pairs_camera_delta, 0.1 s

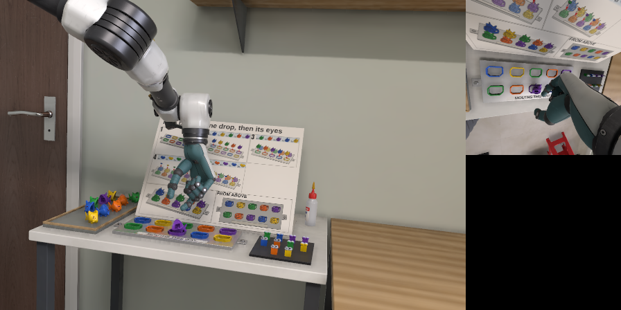R -128 105 998, -45 78 -44, 55 63 54, 19, tips 15 23 124, 15 71 126, 7 43 74, -10 40 66, -21 39 59. Base. Camera 336, 6 -99 -13

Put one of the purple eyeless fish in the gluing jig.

position x=+3 y=+2 z=-1 rotation rx=-2.1 ry=+14.7 rz=-5.0 grip=-1 thumb thumb_x=+0 thumb_y=-1 thumb_z=+0 index index_x=+0 index_y=+0 index_z=+0 middle middle_x=+0 middle_y=+0 middle_z=+0 ring ring_x=+0 ring_y=+0 ring_z=-1 little little_x=+0 little_y=+0 little_z=+0 | base forward=+0 left=+0 turn_left=+0.0
